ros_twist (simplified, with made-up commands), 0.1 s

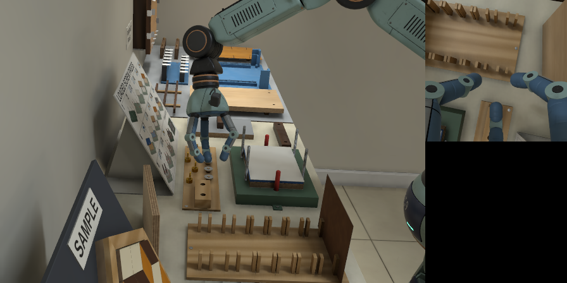R 576 66 173, -18 41 -89, 96 -14 -25, 42, tips 0 -29 146, 25 14 146, -25 14 147. Base. Camera 473 1139 671, 9 -91 -40, -99 -12 7

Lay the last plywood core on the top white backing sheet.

twist: {linear: {x: 0.209, y: 0.186, z: 0.001}, angular: {x: -0.71, y: -0.71, z: 0.93}}
gripper: {position: 0.042}
thumb: {thumb_x: 0.000, thumb_y: 0.000, thumb_z: 0.000}
index: {index_x: 0.000, index_y: 0.000, index_z: 0.000}
middle: {middle_x: 0.000, middle_y: 0.000, middle_z: 0.000}
cmd_vel: {linear: {x: 0.000, y: 0.000}, angular: {z: 0.00}}
